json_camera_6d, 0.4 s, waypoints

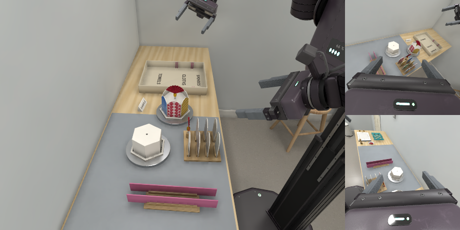R 73 -367 867, -54 81 -23, -84 -52 15, 110. L 197 -41 522, -58 1 82, 63 -63 45, 110. Base. Camera 757, 1 -76 -65
{"right": {"position": [0.073, -0.367, 0.867], "rotation": [-0.004, -0.273, -0.962, -0.842, -0.518, 0.150], "gripper": 0.110}, "left": {"position": [0.197, -0.041, 0.522], "rotation": [-0.520, -0.775, -0.358, 0.628, -0.631, 0.455], "gripper": 0.110}, "base": [0.000, 0.000, 0.000]}

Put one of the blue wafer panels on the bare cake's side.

{"right": {"position": [0.077, -0.368, 0.863], "rotation": [-0.001, -0.271, -0.963, -0.842, -0.519, 0.147], "gripper": 0.110}, "left": {"position": [0.200, -0.041, 0.520], "rotation": [-0.518, -0.776, -0.360, 0.629, -0.631, 0.455], "gripper": 0.110}, "base": [0.007, -0.007, 0.015]}
